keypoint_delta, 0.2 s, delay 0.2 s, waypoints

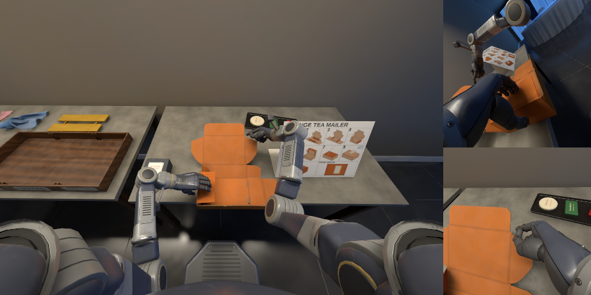R 149 580 495, -65 75 -10, 9 21 97, 0, tips 33 78 94, 28 106 124, 5 40 64, -10 38 58, -22 38 55. L -95 647 258, 37 93 8, -92 37 -9, 64, tips 15 -7 124, 21 -86 125, 4 -86 126, -13 -88 122, -28 -89 109. Base. Head 0 52. Camera 1526, 0 78 62, 100 0 0

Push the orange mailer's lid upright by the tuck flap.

R486501509496494494496496493t500500500i501504498m500500500r500500500l500500500 L500501499505497501496501502t500501500i500500500m500501499r500500500l500500500 B500500500
